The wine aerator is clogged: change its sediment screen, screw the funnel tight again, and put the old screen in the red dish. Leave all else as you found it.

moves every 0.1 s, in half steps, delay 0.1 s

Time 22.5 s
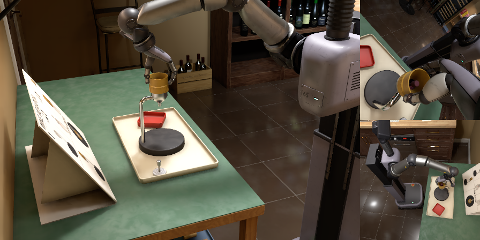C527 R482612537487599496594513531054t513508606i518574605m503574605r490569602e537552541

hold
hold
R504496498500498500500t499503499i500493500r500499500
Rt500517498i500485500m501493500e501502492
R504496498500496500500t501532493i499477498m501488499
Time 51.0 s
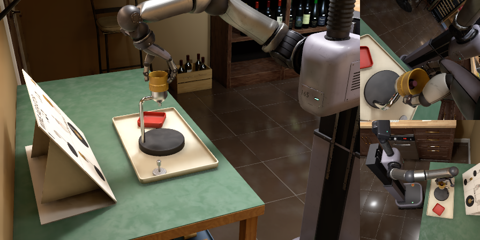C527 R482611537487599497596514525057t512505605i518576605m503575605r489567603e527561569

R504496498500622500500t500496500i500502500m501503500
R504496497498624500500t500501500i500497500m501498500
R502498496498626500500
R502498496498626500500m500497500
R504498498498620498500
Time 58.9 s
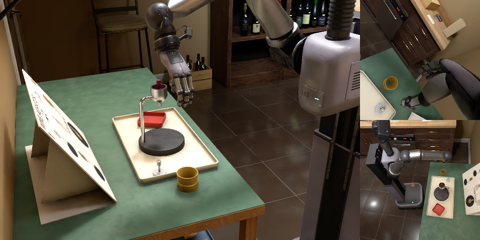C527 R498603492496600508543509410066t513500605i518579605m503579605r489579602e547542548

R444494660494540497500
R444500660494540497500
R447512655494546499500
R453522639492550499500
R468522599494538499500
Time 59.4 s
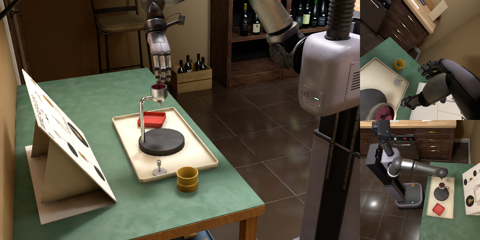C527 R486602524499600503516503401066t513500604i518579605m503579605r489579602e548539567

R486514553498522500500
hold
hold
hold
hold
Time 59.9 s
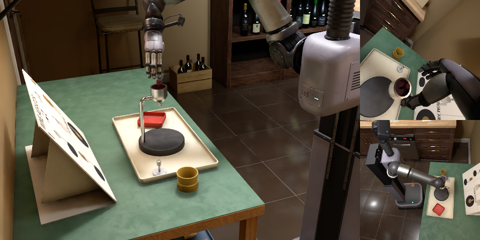C527 R482605537500600500499500400066t513500604i518579605m503579605r489579602e549540574

R500520498t500508500i500492500m500491500r500492500
R500542498t500512500i500488500m500488500r500488500
R500552498t500512500i500488500m500488500r500488500e484512500
R500544498t500511500i500488500m500488500r500488500e486510498
R502526498t500510500i500490500m500490500r500490500
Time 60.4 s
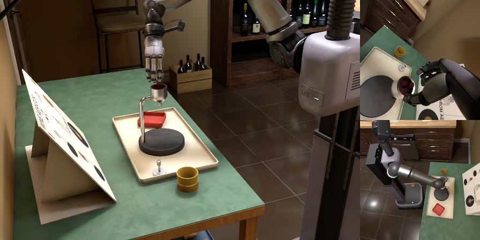C527 R482610537500600500499500400046t513510605i518568605m503569605r489569602e547541575

Rt500508500i500495500m500495500r500495500
Rt500503500i500496500m500496500r500496500
Ri500499500m500501500
Rt500508498i500493499m500497500
Rt500502500i500499500m500499500
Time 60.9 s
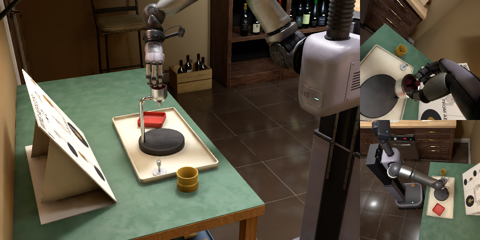C527 R482613537500600500499500400028t513518605i517559605m503559605r489560602e546542574

Rt500504499i500497499r500494500
Rt500502500i500496500m500496500
Rt500503500i500496500r500494500
Rm500495500r501494500
Rt499502500i500496500m500495500r500494500
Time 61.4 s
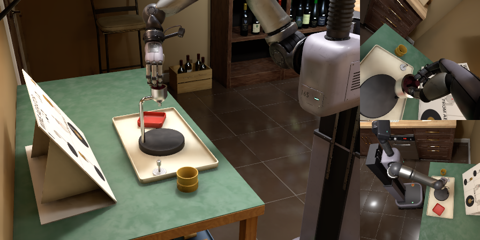C527 R482613537500600500499500400018t513524604i517553605m503556605r489554602e546542574

Rt499503500i500496500m500495500
Ri500496500m500495500
Rt500503500i500497500m500496500
Rt500503500m500497500
Rt500501500m501500500r500496500
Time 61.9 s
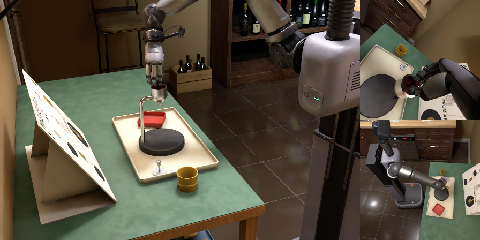C527 R482613537500600500499500400010t512527604i518549605m503549605r489548602e546542574

Rt501503499i500498499
Rt501504499i500496499m500499500
R500494498r501497500
R502486498
R502472498
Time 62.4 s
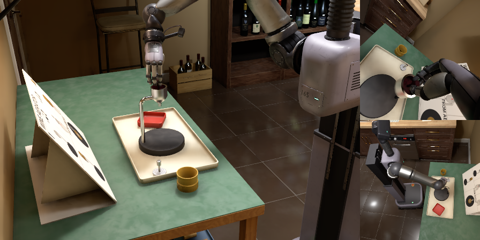C527 R482613537500600500499500400008t513528604i518548605m504548605r489544602e546542574

R502460498
R499442510
R492422529
R482424564
R469446603
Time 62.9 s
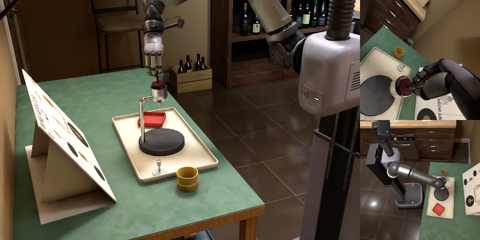C527 R481605538500600501499501400007t513528604i518547605m503548606r490542603e549540574

R460476634t499504499i500499500m500497498e474530547
R454500650m500496498e461544554
R456532644t499505499e458552551
R465568625
R475608594
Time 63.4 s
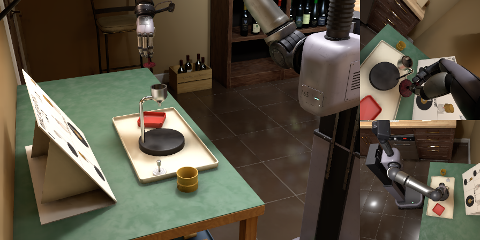C527 R474599563500600500499500400005t513529604i518546605m503548605r490542603e544546584

R485636555t499503499r500499500
R495654526
R499662508t498503499
R502664500t498504499e460560515
R502666498i500498499e458570513
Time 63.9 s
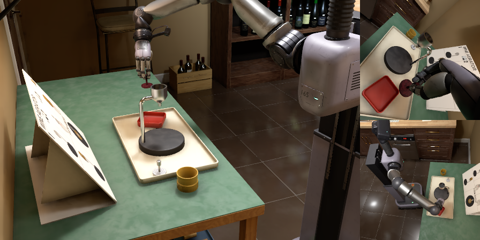C527 R470625575500600500499500400005t513529604i518546605m503548605r490541603e536557591

R504638498t499505499e465562510
R504588498e477542505
hold
Rt499504499
Rt499503499
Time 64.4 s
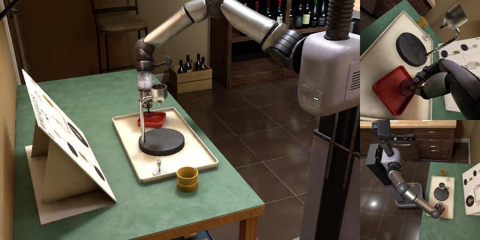C527 R470650575500600500499500400005t513529604i518544604m503548605r490541603e530568593

Ri500500501
R500502500
R500518500
R502536498
R502542498
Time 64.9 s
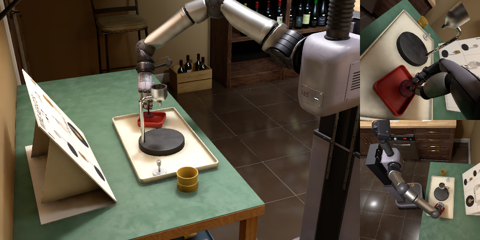C527 R470651575500600500499500400005t512529604i518545605m503548605r490541603e530568593

R502538498
hold
R502510498
hold
hold
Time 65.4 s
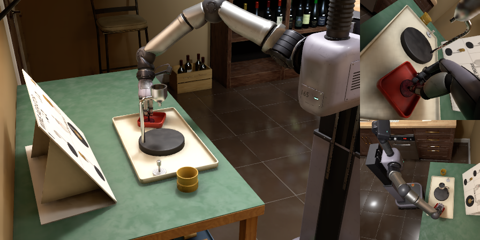C527 R470657575500600500499500400005t512528604i518545605m503548605r490541603e528572593

hold
Rt499502500m500499500
R502496500t500499500m500499500
R502484500t500498500i500502500m500502500r500502500
R502464498t500497500i500503500m500503500r500503500
R500430498t500496500i500505500m500504500r500505500
R502396496498502500500t500493500i500512500m500508500r500513500
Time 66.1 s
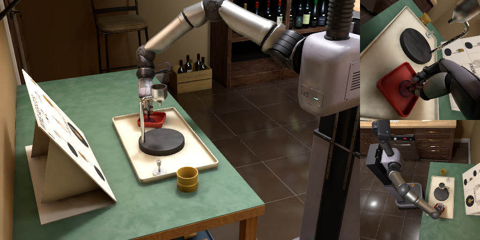C527 R470655575500600500499500400010t512526605i518546605m503550605r490543602e529571593

R502364498500508500500t500486500i500519500m500514500r500522500
R502342498500514500500t500487500i500518500m500515500r500518500
R502330498500520500500e553420480
R503328490500526500500m501505500r500507499
R508338465500528500500
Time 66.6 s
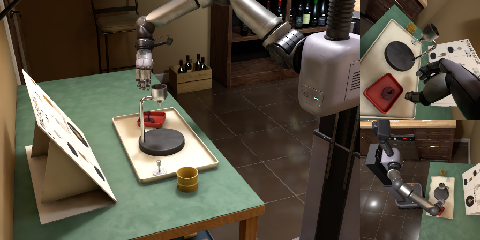C527 R470627575500600500491500400042t512512605i518567605m503567606r490564603e537558592

R512354431500530498500
R517394391500528498500
R521434360500524500500
R524470338500520500500e534452418
R525488330500518500500e527460413
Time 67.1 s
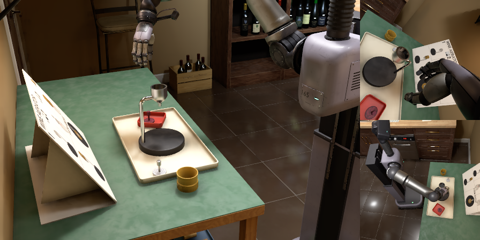C527 R472603558500600500472500404044t512511605i518568605m504567606r490568602e547543582

R525496328498518500500e523470408
R525498326498518500500
R525500328498518500500
R525504328500518500500
R526520332500520500500
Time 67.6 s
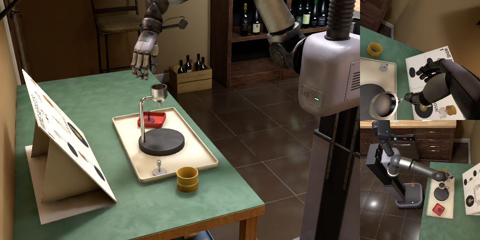C527 R477602523500600500460500408044t512511605i518568605m504567606r490568602e552537563

R525542340500524500500
R519584373498528502500e499518411
R515620411498530502500
R508650453498532502500
R504664480500530500500
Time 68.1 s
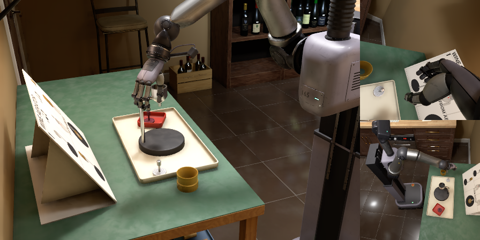C527 R480616496500600500444500417044t512511605i518568605m504567606r490568602e553539544

R502672496500524500500
R504664502
R504618502
R504564502
hold
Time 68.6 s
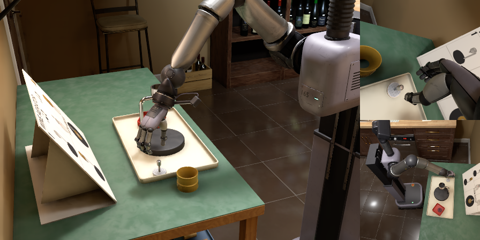C527 R480647495501600500434500425044t512511605i518568605m504567606r490568602e537550545

hold
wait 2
R500498500
R500498500
R498498500
hold
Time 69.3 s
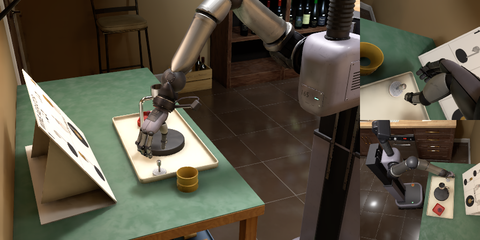C527 R481649495500600500434500425044t512511605i518568605m504567606r490568602e535552547

hold
hold
hold
R510524499t500507500i500495500m500495500r500495500
R516546498
R516558500i500495500m500495500
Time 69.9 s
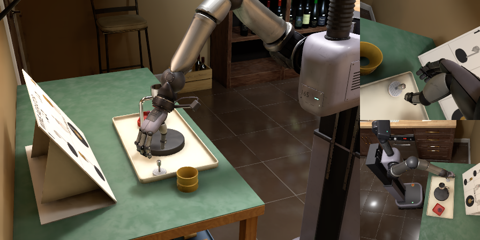C527 R480649495500600500434500424043t512511605i518567605m504567606r490568602e535553547

R510550499t500505500i500495500m500494500r500496500
R506532499t500501500i500499500m500499500r500495500
R504516498t501510498i500494499m500497499
Rt500502500i500497500m500498500r500498500
Rt501512497i500493499m500495499r500499500
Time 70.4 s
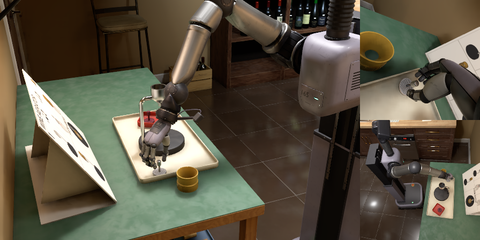C527 R482658495500600500434500425028t512519605i518561605m504560605r490560602e529559551

Rt500498500i500500501m500499500
Ri500501500
hold
Rt500497501
R504498498
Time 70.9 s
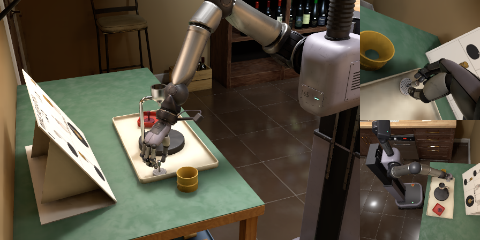C527 R482658495500600500434500425024t513522604i518558605m504558605r490559602e528559551

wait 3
Rt500505500i500496500m500495500r500496500
hold
Rt500505500i500496500r500496500
Rt500504500i500496500m500495500r500496500
Rt500504500i500496500m500495500r500496500
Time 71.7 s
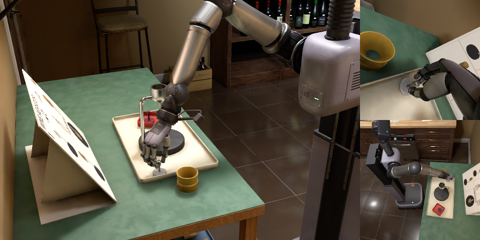C527 R482658495500600500434500425016t513525604i518555605m504554605r490555602e528559551

Rt500504500i500496500r500496500
Rt500504500i500496500m500496500r500496500
Rt500501500i499500500m499500500r500494500
Rt500505498i500498499m500499499
hold
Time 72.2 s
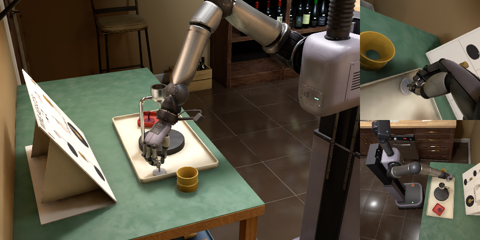C527 R482658495500600500434500425008t513529605i518550605m504549605r490549602e528559551

R502490500t500506498i500496499m500497499r500497500
R502476500
R502448498
R502414498
R502380498500498500500t500504499i500498499e588422452
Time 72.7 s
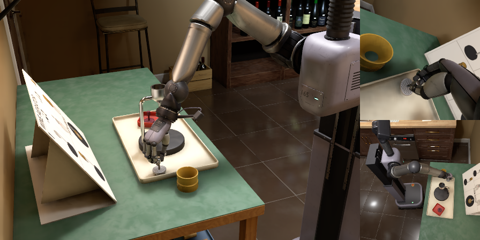C527 R482656495500600500434500424006t513530604i518550605m503548605r490544602e530557550

R502352498502492502500t500503499
R502334498500486502500
R502326498500480500500m501499500
R503328510500474500500t500504499
R503332529502468500500t500505499e558462517
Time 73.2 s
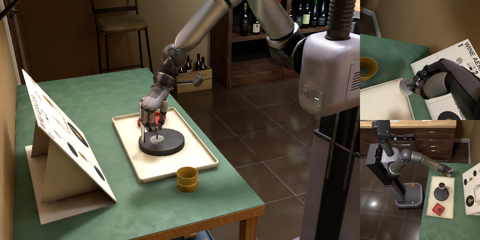C527 R482628495500600499439499420007t513529604i518550605m503548605r490544602e549542543

R502354563502462500500m500498499
R502388603502456500500i500497500m500497499
R501428639500450498500
R498464663500448498500
R500492663500448498500e474510614
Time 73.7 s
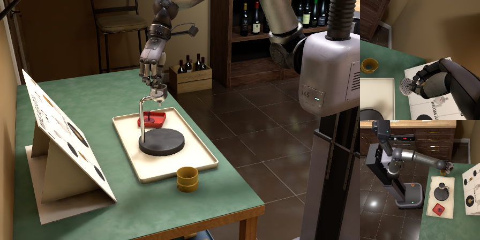C527 R482600508499600500462500407006t513530604i518550605m504549606r490544602e556536554

R500514649500450500500e472520597
R503528611500458500500
R502540567500468500500
R502536531502480500500
R501526508
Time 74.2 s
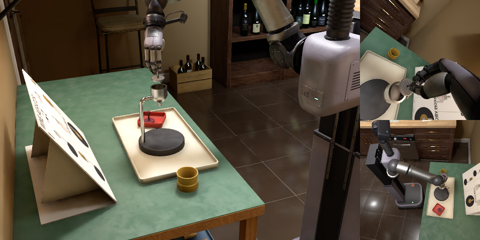C527 R482602535500600499493499400006t513530604i518549605m504548606r490544602e551539573

hold
hold
hold
R502498498
R502498498502500500500
R503502494510500499500
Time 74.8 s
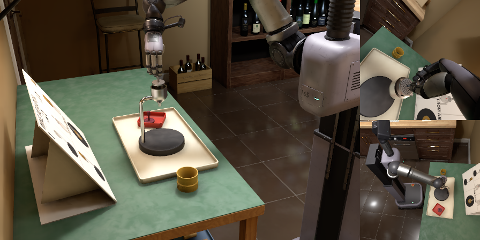C527 R482606537500600500498500400006t513530604i518549605m504548606r490544602e549540574

R501506490520500498500
R501512488525500497500
R502514486524500499500
R502512486
R501506488
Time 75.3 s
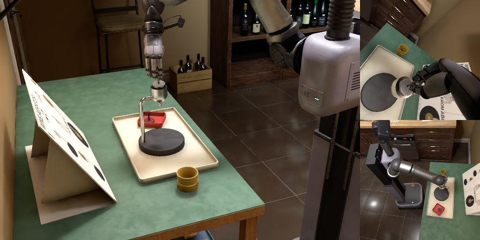C527 R482607536501599512498512401006t513530604i518549605m504548606r490544602e549539567

R501504494496500500500
R502504500486500500500
R501506506478500499500
R503506510474500501500
R503510512474500501500
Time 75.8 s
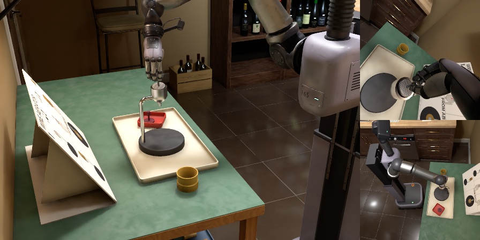C527 R482609535501600509498509400006t513530604i518549606m504548606r490544602e548540568

R503512512478500501500
R503516508
R502516504
R502516500
R502512498
